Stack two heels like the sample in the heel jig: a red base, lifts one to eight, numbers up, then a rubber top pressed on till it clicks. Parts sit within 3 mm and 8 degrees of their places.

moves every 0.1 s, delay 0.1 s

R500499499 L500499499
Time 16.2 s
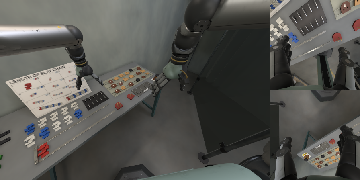C544 R542578329501600500401501487126t500425645i523574647m500574647r477574647e603496286 L426600366500600499599500513126t500576645i523426647m500426647r477426647e406515294

R500497499 L500497499
R500492499e498492502 L500492498e502494502
R500484498e499484502 L500484498e501486502
R500477498e498479502 L500477498e502480502
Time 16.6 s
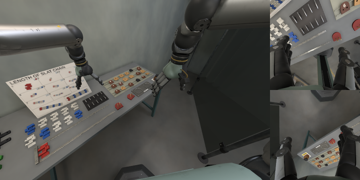C544 R542577329501600500401501487126t500425645i523574647m500574647r477574647e603497286 L426599365500600499599500513126t500576645i523426647m500426647r477426647e406516294

R500473498e497477500 L500473498e504478501
R499474499e497477500 L500474499e504479502
R499477499e498479502 L500477499e503480502
R500479499e498480502 L500479499e503481502
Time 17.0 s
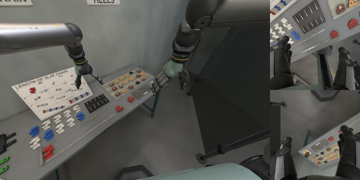C544 R542576329501600500401501487126t500425645i523574647m500574647r477574647e603497286 L426598366500600499599500513126t500576645i523426647m500426647r477426647e407515294

R500479499e498480502 L500479499e503481502
R500479498e498480502 L500479498e502481502
R500480498e499480502 L500480498e502481502
R500480498e498480502 L499480498e502482502
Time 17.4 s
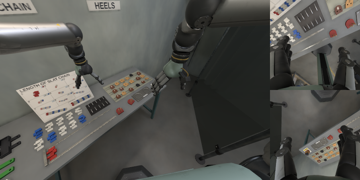C544 R542576329501600500401501487126t500425645i523574647m500574647r477574647e603497286 L426598365500600499599500513126t500576645i523426647m500426647r477426647e407515294

R500481499e498481503 L500481499e502483503
R500486499e499483505 L500486499e501485503
R500493499 L500493499
hold
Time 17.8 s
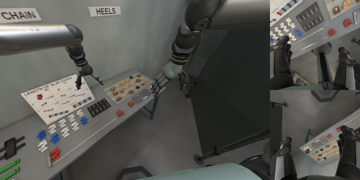C544 R542578329501600500401501487126t500425645i523574647m500574647r477574647e603497286 L426600366500600499599500513126t500576645i523426647m500426647r477426647e407516294

hold
hold
hold
hold
B503497503
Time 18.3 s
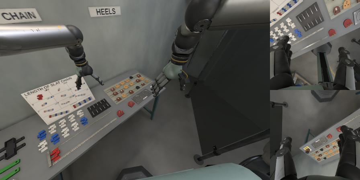C544 R542577329501600500401501487126t500425645i523574647m500574647r477574647e603496286 L426600366500600499599500513126t500576645i523426647m500426647r477426647e406515294

B509493509
B516487517
B523481523
B530476530
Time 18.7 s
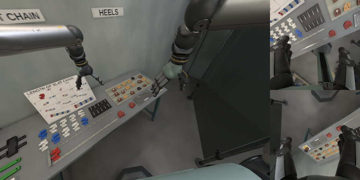C544 R542577330501600500401501487126t500425645i523574647m500574647r477574647e603496286 L426599366500600500599500513126t500576645i523426647m500426647r477426647e407515295

B537472536
L501499499 B542468541
B546465545
R499499498 B550462550
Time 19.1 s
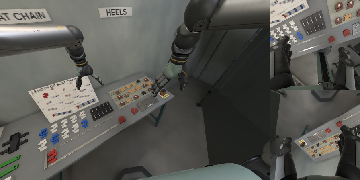C544 R542578330501600500401501487126t500425645i523574647m500574647r477574647e602496283 L426600366500600499599500513126t500576645i523426647m500426647r477426647e406515294

B553460553
B554459553
B555459554
B556458556
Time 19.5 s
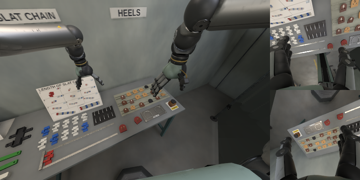C544 R542578329501600500401501487126t500425645i523574647m500574647r477574647e602496281 L426600366500600499599500512126t500576645i523426647m500426647r477426647e406515293

B555459554
B553460551
B549463548
B545466545
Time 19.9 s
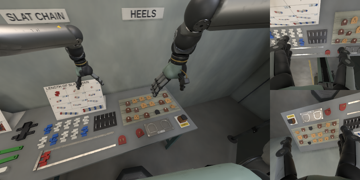C544 R542578329501600499401500487126t500425645i523574647m500574647r477574647e602496281 L426600365500600499599500513126t500576645i523426647m500426647r477426647e406515292

B540469540
B535473535
B529477529
B523482524
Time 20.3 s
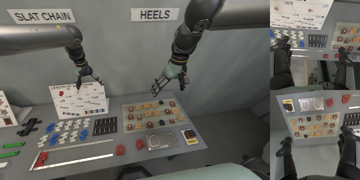C544 R542578329501600499401500487126t500425645i523574647m500574647r477574647e602496282 L426599365500600499599500513126t500576645i523426647m500426647r477426647e405515292

B516487516
B508493508
hold
hold
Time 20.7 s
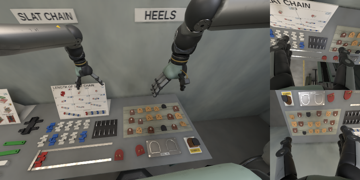C544 R542578328501600499401500487126t500425645i523574647m500574647r477574647e603496285 L426600365500600499599500513126t500576645i523426647m500426647r477426647e405514292

hold
hold
hold
hold
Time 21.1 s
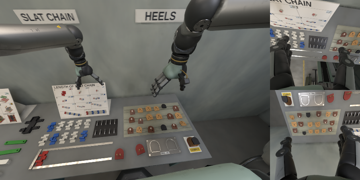C544 R542577329501600500401501487126t500425645i523574647m500574647r477574647e603496287 L426599366500600499599500513126t500576645i523426647m500426647r477426647e406515295

hold
hold
hold
hold
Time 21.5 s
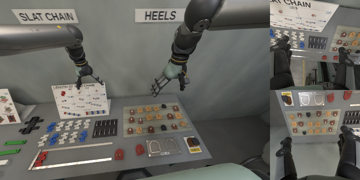C544 R542577329501600500401501487126t500425645i523574647m500574647r477574647e603496286 L426599365500600499599500513126t500576645i523426647m500426647r477426647e406515294

Ri500502499r500502499
Ri500509496r500509496
Ri500514493r500514493
Ri500522487r500522487
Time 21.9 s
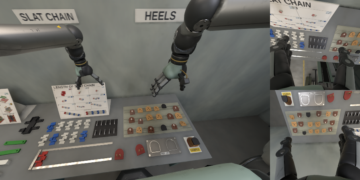C544 R542577329501600500401501487126t500425645i523578645m500574647r477578645e603496286 L426600366500600499599500513126t500576645i523426647m500426647r477426647e406515294

hold
Ri500513491r500513491
Ri500508494r500508494
Ri500506495r500506495
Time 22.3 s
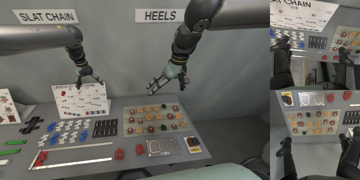C544 R542577329501600500401501487126t500424645i523598633m500574647r477598633e603496286 L426599365500600499599500513126t500576645i523426647m500426647r477426647e406515294

hold
R500500498t500503500m500497500
R499502497t500507500m500494500e497498500
Rt500509500m500491500e496497500
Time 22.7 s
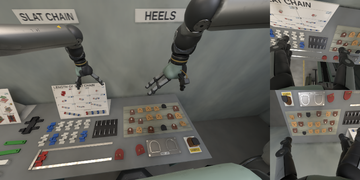C544 R542578329501600500401501487126t500426645i523602629m500572647r477602629e603496286 L426599365500600499599500513126t500576645i523426647m500426647r477426647e406515294

R499501498t500511500m500490500
Rt500510500m500489500
Rt500508500m500489500
Rt500506499m500489499
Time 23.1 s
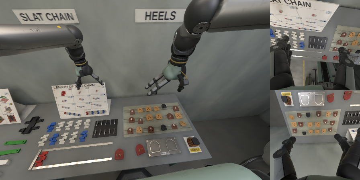C544 R542578329501600500401501487104t500438646i523603629m500559647r477603629e603496286 L426600365500600499599500513126t500576645i523426647m500426647r477426647e406515294

Rt500506499m500489499
Rt500506500m500489500
R500498497t500507500m500489500
Rt500508500m500489500
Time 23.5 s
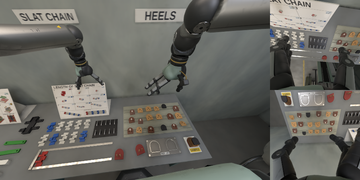C544 R542578329501600500401501487084t500444645i523603629m500546646r477603629e603496286 L426600365500600499599500513126t500576645i523426647m500426647r477426647e406515294

Rt500509500m500488500
Rt500509500m500488500
Rt500509500m500489500
Rt500509500m500495500
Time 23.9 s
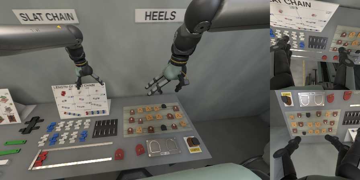C544 R542578328501600500401501487062t500453645i523603629m500533647r477603629e603495286 L426600365500600499599500513126t500576645i523426647m500426647r477426647e406515294

Rt500509500m500496500
Rt500509500
Rt500511500
Rt500502499m500497499
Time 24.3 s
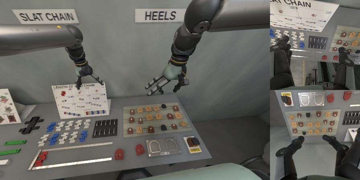C544 R542578328501600500401501487047t500463645i523603629m500528646r477603629e603495286 L426600365500600499599500513126t500576645i523426647m500426647r477426647e406515294

Rt500511497i500497503m500482495r500497503
Rt500502499i500500501m500499500r500500501
Rt500505500m500503501
R503499500500501500500
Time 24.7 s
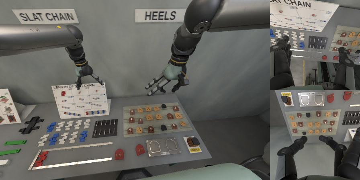C544 R542578328501600500401501487032t500470644i523602630m500520645r477602630e603495286 L426600365500600499599500513126t500576645i523426647m500426647r477426647e406515294

R508499501501503501500i500501499m500505501r500501499
R514499503502505501500e508501493
R520499505502507502500e511501489
R526499506503510502500e516504486
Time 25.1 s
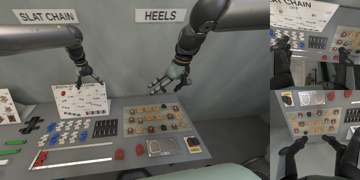C544 R546578330500600501400500492037t500471645i523601630m500527646r477601630e605496284 L426600365500600499599500513126t500576645i523426647m500426647r477426647e406515294

R531500506503512503500e521507484
R535503506503513504500e524510482
R538505505503514505500e526513479
R539509502503515506500e527518478
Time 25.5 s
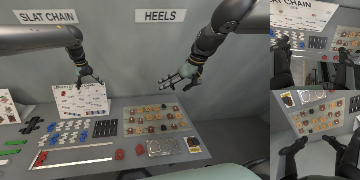C544 R560579333494600506401494510037t500472645i523601630m500527646r477601630e615499276 L426600365500600499599500513126t500576645i523426647m500426647r477426647e406515294

R538513500502516507500e528522477
R536518498501516508500e528527478
R531523496501515509500e527532480
R525528494500514509500e527537481
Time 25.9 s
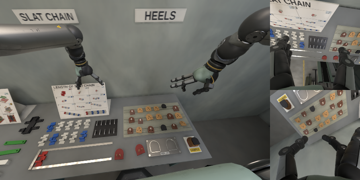C544 R576586333484598510407482533037t500472645i523601630m500527646r477601630e628509265 L426599366500600499599500513126t500576645i523426647m500426647r477426647e406515294

R517533493499513510500e523541485
R507537492498512512500e520545488
R496540492497510513500e517548492
R485540492497507512500e512548498
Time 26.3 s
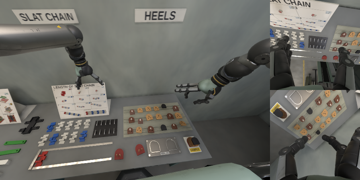C544 R581601331469594513420467550037t500472645i523601630m500527646r477601630e639529257 L426599366500600499599500513126t500576645i523426647m500426647r477426647e406515294

R475541491496505512500e507550504
R465539491495503512500e503551510
R457536490495500511500e498552514
R452531489496498510500e494550518
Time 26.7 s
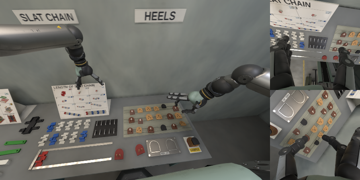C544 R569619328453588509430457557037t500472645i523601630m500527646r477601630e642550258 L426600366500600499599500513126t500576645i523426647m500426647r477426647e406515294

R446525490497496510500e490546522
R445522488496495508500e486540527
R446516487497494507500e483536528
R447512486498493506500e482529528
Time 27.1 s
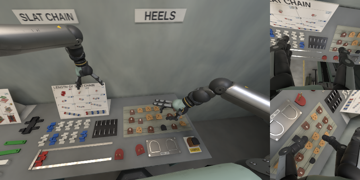C544 R545630324441581500433451555037t500472645i523601630m500527646r477601630e638569267 L426599366500600499599500513126t500576645i523426647m500426647r477426647e406515294

R452510485498493504500e481525527
R456507485499493503500e481519526
R462506485499493503500e483513523
R468504486499494502500e484511521
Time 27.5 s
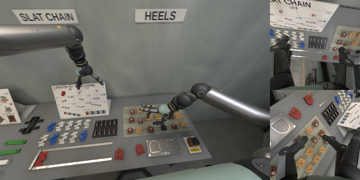C544 R525635318437577492430448549037t500472645i523601630m500527646r477601630e631580279 L426600365500600499599500513126t500576645i523426647m500426647r477426647e406515294

R474503487500495501500e485510518
R480501489500496500500e488506514
R486500492500497500500e491504510
R492500495e494504506
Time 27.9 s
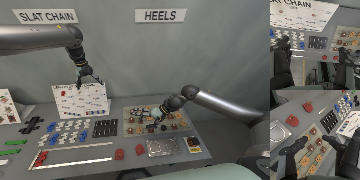C544 R515636313437576487427448545037t500472645i523601630m500527646r477601630e625584286 L426600365500600499599500513126t500576645i523426647m500426647r477426647e406515294

R497500497500499500500e497503503
Re499500502
hold
hold
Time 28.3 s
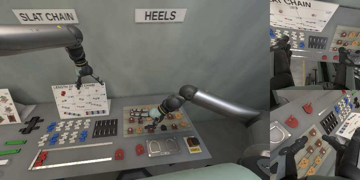C544 R514636312437576486427448544037t500472645i523601630m500527646r477601630e624584288 L426599365500600499599500513126t500576645i523426647m500426647r477426647e406515294

R499501498503497498500
R498502496506494495500
R497506492508492492500
R497511488509491491500
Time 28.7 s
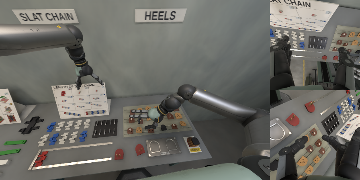C544 R513637312442580487422449536037t500472645i523601630m500527646r477601630e622584290 L426599366500600499599500513126t500576645i523426647m500426647r477426647e406515294

R496516484509490490500e485499518
R496519480509489490500e483494521
R496518481508489490500e480494523
R496517483507489490500e477496523
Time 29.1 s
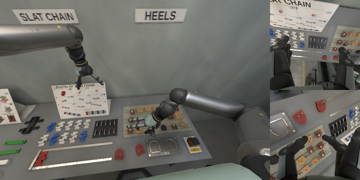C544 R512645305456589490411458516037t500472645i523601630m500527646r477601630e616584297 L426599365500600499599500513126t500576645i523426647m500426647r477426647e406515294

R496515484507489490500e473495524
R496515484507489489500e470495526
R496516484506488489500e466493527
R496517483506488490500e463495524
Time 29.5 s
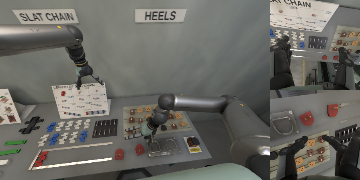C544 R511652298472596493404471497037t500472645i523601630m500527646r477601630e605582307 L426600365500600499599500513126t500576645i523426647m500426647r477426647e406515294

R496518482505488490500e459494523
R497519482505488489500e454495522
R497518484505488489500e451493520
R497515487504488489500e452491517
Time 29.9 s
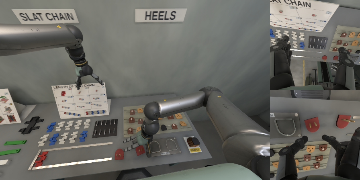C544 R510660291488599497403488478037t500472645i523601630m500527646r477601630e588579317 L426599365500600499599500513126t500576645i523426647m500426647r477426647e406515294

R498511491502490491500e460490512
R499507495501493494500e472493506
R500503498501497497500
R501501498
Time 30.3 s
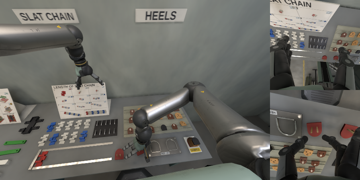C544 R510665289500600499406500465037t500472645i523601630m500527646r477601630e571576323 L426600365500600499599500513126t500576645i523426647m500426647r477426647e407515294

R501500499500500500500
hold
R500500499
R501504497e499499500
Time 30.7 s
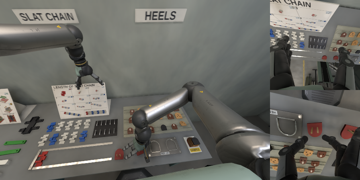C544 R510665289500600499406500465037t500472645i523601630m500527646r477601630e570576323 L426599365500600499599500513126t500576645i523426647m500426647r477426647e406515294

R501510496e498500500
R501514496501501500500e496499501
R501517496e495497502
R501514498e495497501
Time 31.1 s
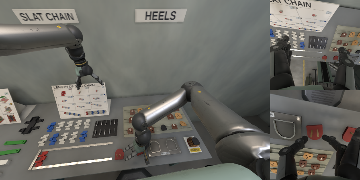C544 R510670288501600500406501465037t500472645i523601630m500527646r477601630e568576323 L426599365500600499599500513126t500576645i523426647m500426647r477426647e407515294

R501510499e499496502
hold
hold
hold
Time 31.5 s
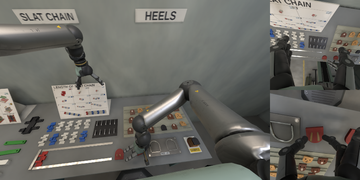C544 R510674288500600500406500465037t500472645i523601630m500527646r477601630e566575324 L426600365500600499599500513126t500576645i523426647m500426647r477426647e407515294

Rt500503500i500501499m500497500r500501499
Rt500504500m500495500
Rt500504500
Rt500504500m500495500
Rt500504500m500495500
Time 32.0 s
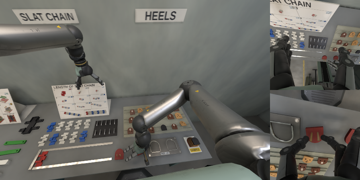C544 R510674288500600500406500466030t500475644i523601631m500523646r477601631e566575324 L426600365500600499599500513126t500576645i523426647m500426647r477426647e407515294

Rt500504500m500495500
Rt500504500m500495500
Rt500500501m500499500
Rt500504499i500501499m500493498r500501499
Rt500508497i500497502m500487495r500497502
Rt500510496i500494505m500484493r500494505
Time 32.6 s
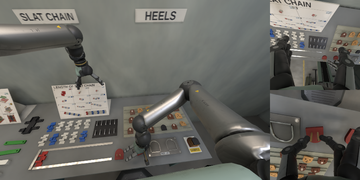C544 R510674288500600500406500466023t500478645i523600631m500518647r477600631e566575324 L426600365500600499599500513126t500576645i523426647m500426647r477426647e407515294

Ri500493506m500485494r500493506
R501496500500501500500t500511496i500495504m500484494r500495504e500493502
R503489501500502500500t500511497i500496503r500496503e498481504
R511483507500503500500i500497502r500497502e511474504
